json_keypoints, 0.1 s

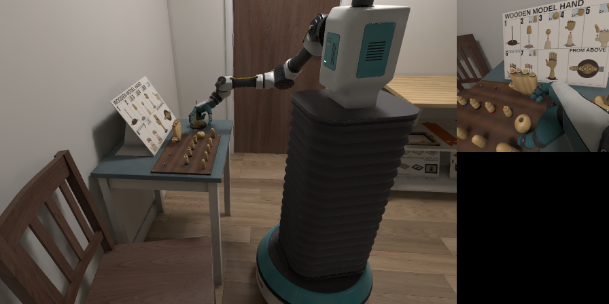R 505 -418 803, 17 68 -71, 97 -24 0, 75, tips 15 2 124, 23 91 126, 6 92 125, -10 40 66, -22 40 59. Base. Camera 537 874 1366, -11 -86 -50, -99 14 -2
{"arm": {"points": [484.1, -499.4, 888.8, 458.8, -406.4, 803.0, 550.6, -429.5, 803.1], "thumb": [15.0, 1.9, 124.4], "index": [23.5, 91.4, 125.6], "middle": [6.4, 91.8, 125.3], "ring": [-9.7, 40.3, 66.1], "little": [-21.7, 39.5, 59.2]}, "base": [0.0, 0.0, 0.000]}

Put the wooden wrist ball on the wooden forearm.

{"arm": {"points": [485.1, -498.6, 885.5, 459.0, -406.2, 799.3, 551.0, -428.7, 799.4], "thumb": [15.5, 1.6, 124.6], "index": [23.8, 91.9, 125.6], "middle": [6.3, 92.5, 125.3], "ring": [-9.7, 40.3, 66.2], "little": [-21.6, 39.5, 59.2]}}
